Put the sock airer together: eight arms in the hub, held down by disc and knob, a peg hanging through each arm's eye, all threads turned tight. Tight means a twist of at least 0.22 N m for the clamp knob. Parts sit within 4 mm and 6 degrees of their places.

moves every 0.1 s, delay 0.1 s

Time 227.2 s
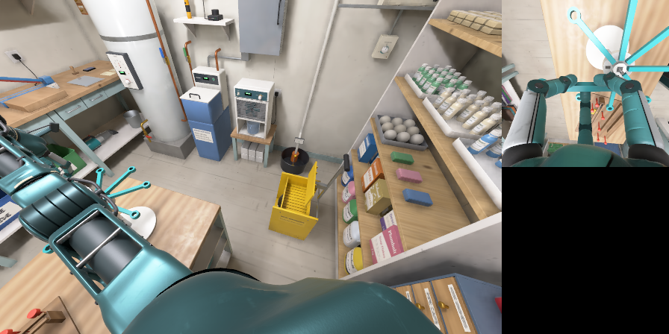C549 R358601337494600502562506422023t500476653i521512653m489506654e422572288 E473548

E664491
E669491
E666491
E656492
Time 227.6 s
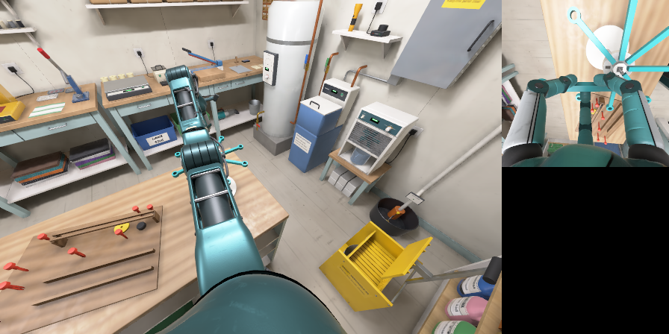C546 R476602405497600506488506401023t500476653i521512653m489506654e487572325 E518546

E640493
E617494
E590495
E558497
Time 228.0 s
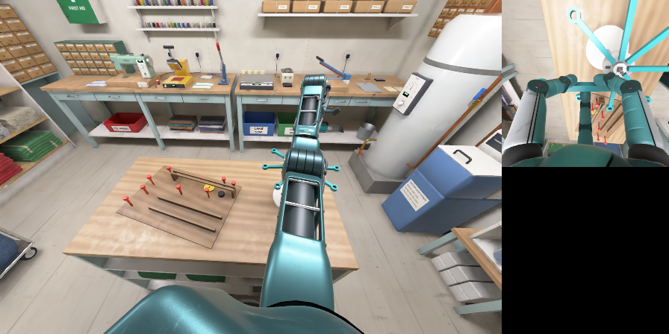C545 R563603395500600507442506419023t500476653i521512653m489506654e534573319 E546544

hold
hold
hold
hold
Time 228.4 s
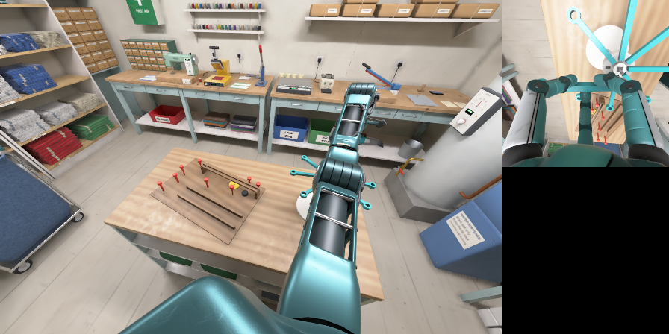C545 R587603383501600507431506428023t500476653i521512653m489506654e547573312 E555544

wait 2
R500501500
R499510501
R498521501
R497530502
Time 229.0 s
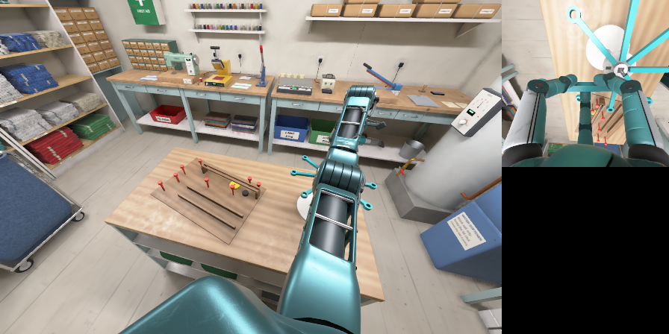C545 R587606383501600507431506428023t500476653i521512653m489506654e547574312 E555544

R498532502
R498525501
R499514500
hold
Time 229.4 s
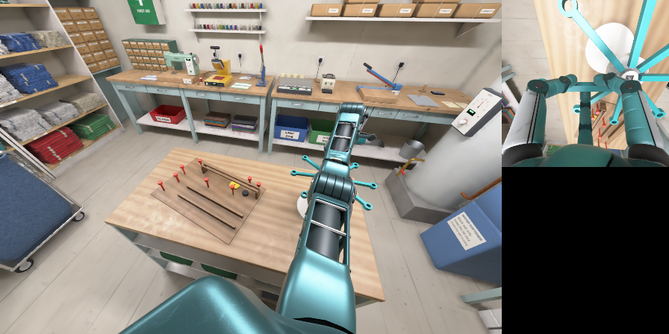C545 R586618384502600507431506428023t500476653i521512653m489506654e546584311 E555544

hold
R500500500
hold
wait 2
R501502499499499499500
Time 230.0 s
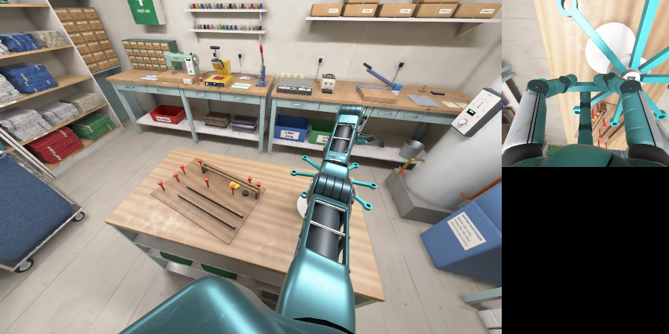C545 R586618384502600507431506428023t500476653i521512653m489506654e546584311 E555544

R501505498499499498500
R500506498499500498500
R500505499
R500503500
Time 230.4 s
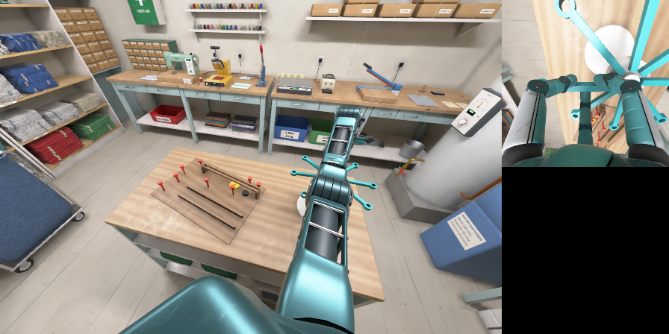C545 R586620383504600505431506428023t500476653i521512653m489506654e545586311 E555544

R500503499
R500503499
R500504498
hold
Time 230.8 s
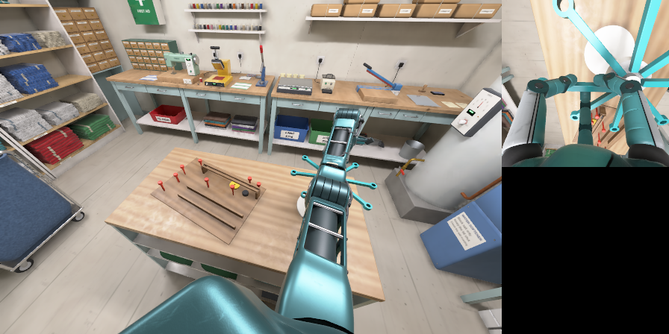C545 R586621383504600505431507428024t500476653i521512653m489506654e545587311 E555544

hold
hold
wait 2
R500496500503499500500
R500493500505499499500
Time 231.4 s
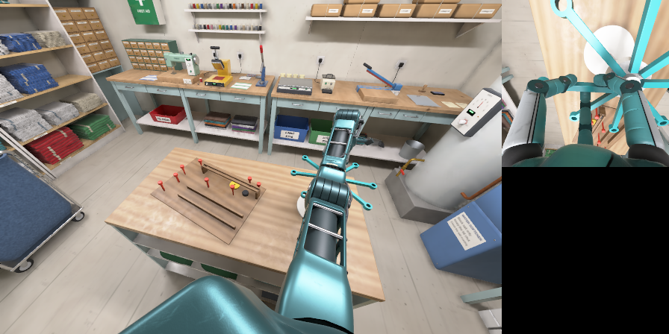C545 R586622383504600506431507428024t500476653i521512653m489506654e545589311 E555544

R501492500505499499500
R500492500504499500500
R500495500503499500500
R500498500
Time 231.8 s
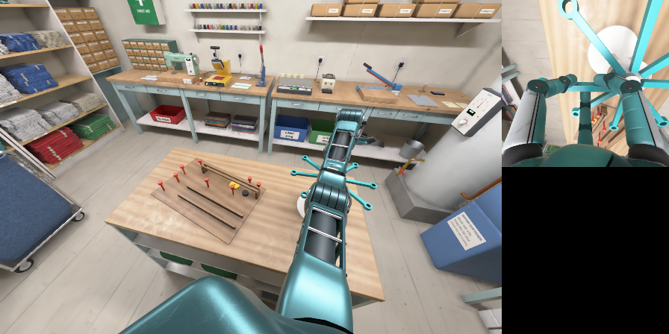C545 R587618383504599512432512427024t500476653i521512653m489506654e546591310 E555544

hold
hold
hold
R499502500498501501500
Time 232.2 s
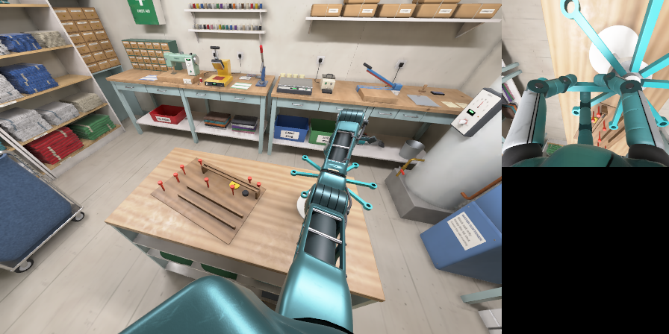C545 R587618383504599513433513427024t500476653i521512653m489506654e546592309 E555544

R499505500497502501500
R499506500
R500505500
R500504500
